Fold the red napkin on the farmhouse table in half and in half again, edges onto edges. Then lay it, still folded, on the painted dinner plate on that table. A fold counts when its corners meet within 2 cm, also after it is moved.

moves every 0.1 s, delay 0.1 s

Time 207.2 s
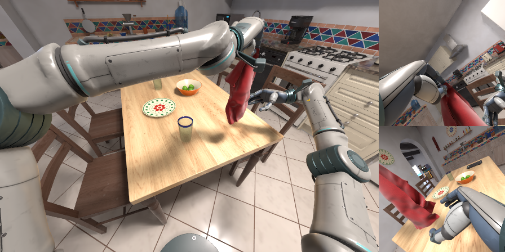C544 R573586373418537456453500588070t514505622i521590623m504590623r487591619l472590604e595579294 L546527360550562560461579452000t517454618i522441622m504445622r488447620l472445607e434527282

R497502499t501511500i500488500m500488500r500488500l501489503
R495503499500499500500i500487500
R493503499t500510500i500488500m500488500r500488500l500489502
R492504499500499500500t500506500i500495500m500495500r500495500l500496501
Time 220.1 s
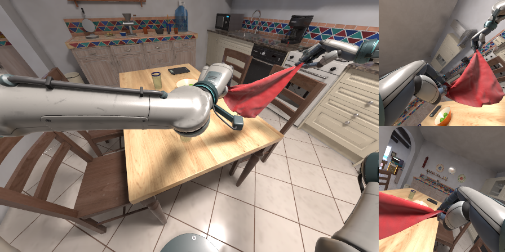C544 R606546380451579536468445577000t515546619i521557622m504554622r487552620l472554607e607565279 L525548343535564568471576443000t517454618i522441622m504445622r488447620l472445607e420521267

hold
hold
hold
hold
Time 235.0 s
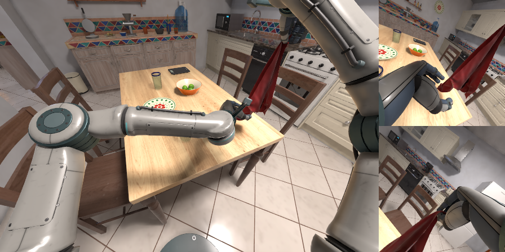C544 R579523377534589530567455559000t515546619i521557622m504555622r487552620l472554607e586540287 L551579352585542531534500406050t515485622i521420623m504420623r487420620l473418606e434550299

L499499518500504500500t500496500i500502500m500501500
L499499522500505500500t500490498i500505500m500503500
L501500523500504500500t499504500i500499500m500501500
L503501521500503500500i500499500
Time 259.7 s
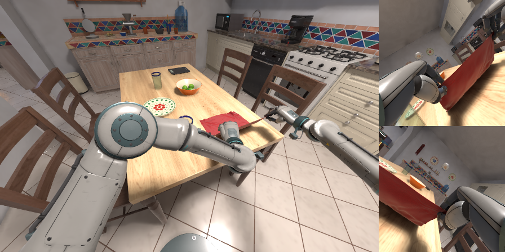C544 R604614379475578558468437571000t515546619i521557621m504555622r487552620l472554607e621582251 L544613354502577563497563423000t516455620i521442622m504447622r487449619l472447607e470545292

R510518478497496499500 L510518477496500500500e505514505
R511518478497496499500 L510517477497500500500e505517506
R510516478497496499500 L509515479498500500500e505517506
R509514479497497499500 L509514480497500500500e506515505
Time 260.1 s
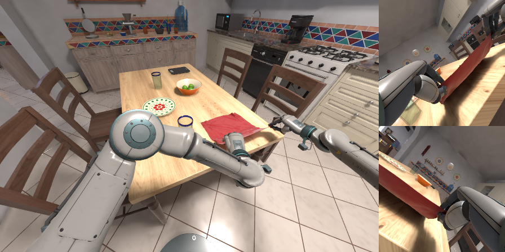C544 R609621369473581553463441571000t515546619i521557622m504555622r487552620l472554607e622579245 L549621344502580559498560420000t516455620i521442622m504447622r487449619l472447607e472551294

R508512481497499499500 L509512480497500500500e507511502
R508510482498500499500 L508509482498500500500e506510501
R508509482498500499500 L507508482498500501500e505512502
R508508483498500499500 L507508484498500500500e503513503
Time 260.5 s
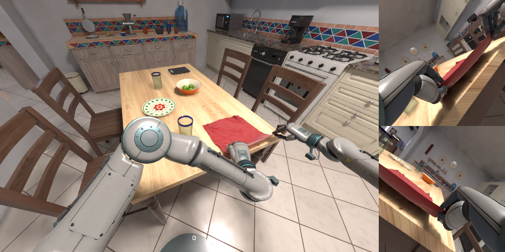C544 R612625361474583550461444573000t515546619i521557622m504555622r487552620l472554607e622575240 L552625335502583556497556417000t516455620i521442622m504447622r487449619l472447607e475557295

R505507487498500499500 L506506488498500500500e503511502
R504505492 L504504491e503508501
R502503496499499500500 L501502495499500500500
hold
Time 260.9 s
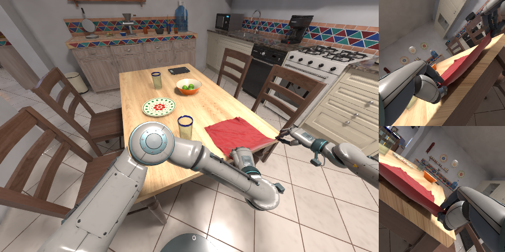C544 R614628356474584548461445574000t515546619i521557622m504555622r487552620l472554607e622573238 L554627331502584555497555416000t516455620i521442622m504447622r487449619l472447607e476560296

hold
hold
Le499505502
Le493518508
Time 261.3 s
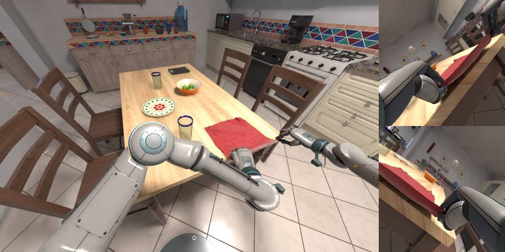C544 R614628356474584548460445574000t515546619i521557622m504555622r487552620l472554607e622574238 L554627331502584554497554416000t516455620i521442622m504447622r487449619l472447607e475561296

L500500501e489527511
Le489531510
Le490532508
Le491533506
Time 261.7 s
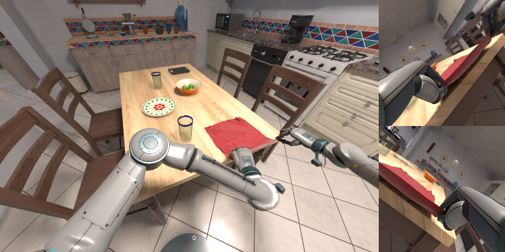C544 R614628356474584548460446574000t515546619i521557622m504555622r487552620l472554607e622574238 L554627331502584554497554416000t516455620i521442622m504447622r487449619l472447607e471574301

Re500500500 Le491534504
Le493536501
L499500501e492536499
Le494536496
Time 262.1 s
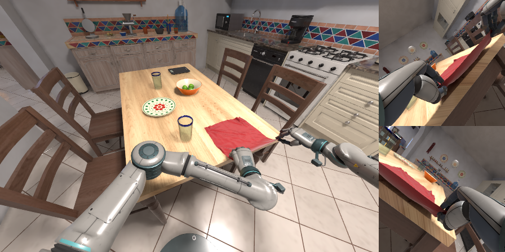C544 R614628356474584548460446574000t515546619i521557622m504555622r487552620l472554607e622573238 L554627331502584554497554416000t516455620i521442622m504447622r487449619l472447607e467589301

R500501499 L500502500e498529495
R501504499 L500505499e500514497
R501507498 L501507498501500500500e501506498
R501511497 L501511497
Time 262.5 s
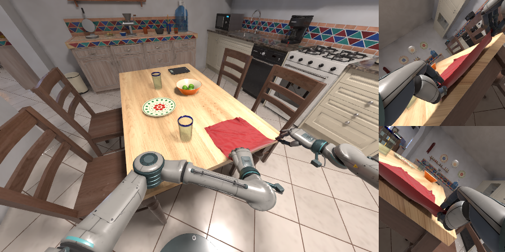C544 R614629356474584548460446574000t515546619i521557622m504555622r487552620l472554607e622574238 L554629330502584554497554416000t516455620i521442622m504447622r487449619l472447607e466597300

R502513497 L501513496
R502514497 L502513496
R501511497 L502511497
R501508497 L501508498
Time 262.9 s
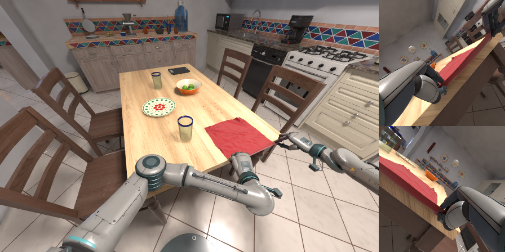C544 R615635354474584548460445574000t515546619i521557622m504555622r487552620l472554607e622575239 L555635329502584555497555416000t516455620i521442622m504447622r487449619l472447607e467600299

R501504499t501505498i500493498m501500500r500501500l500501500 L500505499t501493497i500506498m501501499r500499500l500499500
R500502500t501498501i500498500m500503501r500505500l500505501 L500502499t500501500i500502500m500497501r500495500l500495501
Rt500490503i500503501m500506501r501505499l500507501 Lt500509502i500498501m500493501r500493500l500491501
Rt500488503i500504501m500506501r501506499l500508501 Lt499512502i500497501m500492501r500493500l500494501
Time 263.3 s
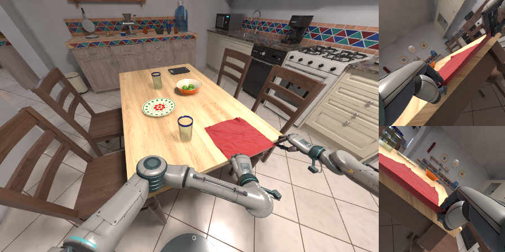C544 R615636354474584548460445574000t515543620i521557622m504557622r487555619l472558608e622575239 L555636329502584555497555416000t516457620i521442622m504444622r487445619l472442608e467600299

Rt500489502i500505501r500507500 Lt499511502r500493500l501495500
Rt500495501l501503500 Lt500505501l500495500
Ri500501500l500502500
Rm500501500l500502500 Li500499500l499496500
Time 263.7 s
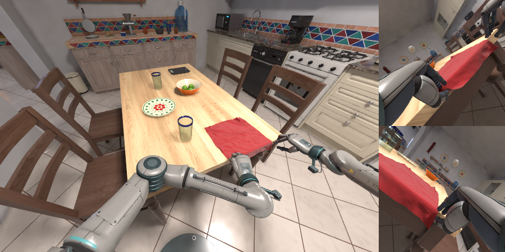C544 R615636354474584548460445574014t515533622i521562623m504561623r488562619l473563608e622575239 L555636329502584555497555416013t515467622i521439623m504438623r487438619l472436608e467600299

Rt500496500i500504500m500505500r500505500l500505500 Lt500504500i500495500m500496500r500496500l500495500
Lr500496500
Lt500504500l500496500
Rr500501500
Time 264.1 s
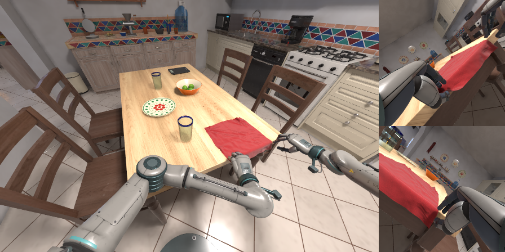C544 R615636354474584548460445574021t515529622i521566623m504566623r488567619l472568608e622575239 L555636329502584555497555416021t515470622i521434623m504435623r487434619l472431608e467600299

Lm500499500
Rt500499500i500501500m500501500r500501500l500502500
R501500499t500496500i500504500m500504500r500504500l500504500 Lt500504500i500496500m500496500r500496500l501498500
R501500498t500498500i500502500m500501500r500501500l500502500 L501500498t500501500i500498500m500499500r500498500l501501500
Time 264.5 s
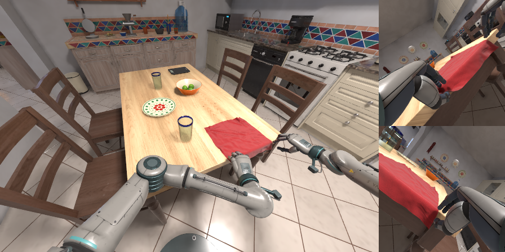C544 R615636354474584548460445574024t515528622i521567623m504567623r488568619l472570608e622575239 L555636329502584555497555416023t515471622i521433623m504433623r487433619l472429608e467600299

R502500495t500494500i500506500m500506500r500506500l500506500 L502500495t500507500i500494500m500494500r500493500l501495500
R503500492t500498500i500502500m500502500r500501500l500503500 L504500492t500502500i500498500m500498500r500498500l500498500
R504500490t500494500i500506500m500506500r500506500l500506499 L505500490t500507500i500494500m500494500r500494500l500494499
R505500489t500499500i500501500m500501500r500501500l500501500 L505500489t500501500i500499500m500499500r500499500l499500500
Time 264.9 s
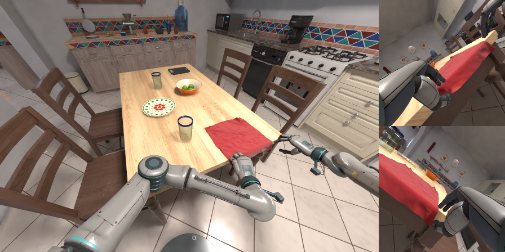C544 R616636351474584548460445574033t515524622i521572623m504572623r487572619l472575608e622574237 L557636326502584555497555416033t515476622i521428623m504429623r487428619l473426608e470599298

R504497491499500500500t500494500i500506500m500506500r500506500l500505499 L504497490499500500500t500506500i500494500m500494500r500494500l500494499
R502493494498500499500 L502493494498500500500l500496499e502499500
R501488497497500498500e499490497 L501487498496500500500
R500482499495500498500t500499500i500500501m500501500r500501500l500501500 L500482499495500500500t500499500i500501500m500501500r500501500l500501500
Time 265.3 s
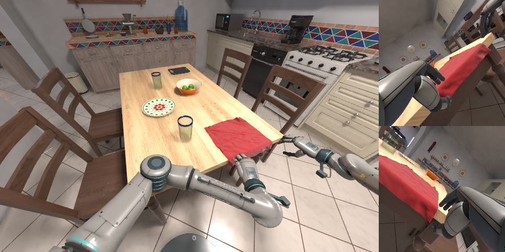C544 R617633348475585546460448575044t515519622i521577623m504577623r487577619l472579607e622570234 L558633323502585552497552415044t515481622i521423623m504423623r487422619l472421607e471598298

R498478503495500497500t500496500i500503500m500503500r500503500l500503499 L498478504494500500500t500503500i500497500m500497500r500497500l500498500
R495476511495500497500 L495476512494500500500l501499500
R491476520495500498500m500502500 L492476521494500501500t500504500l500497500e488498505
R487476528495500498500 L488477528495500501500
